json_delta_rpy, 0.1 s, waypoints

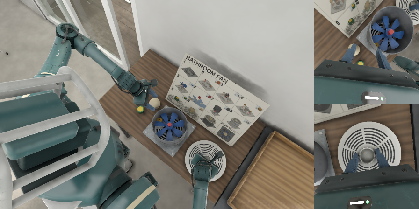R 391 -279 35, 44 8 -90, 16 -99 -1, 49. L 385 76 146, 29 -38 -88, -79 -61 1, 59. Base. Camera 155 -243 1051, 24 30 -92, 73 -68 -4

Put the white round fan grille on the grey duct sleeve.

{"right": {"position": {"x": 0.0, "y": -0.1, "z": 0.5}, "grip": 0.10}, "left": {"position": {"x": -28.7, "y": 40.3, "z": -20.5}, "rotation": {"roll": 0.0, "pitch": 0.0, "yaw": -1.1}}, "base": {"forward": 0.0, "left": 0.1, "turn_left": 0.0}}
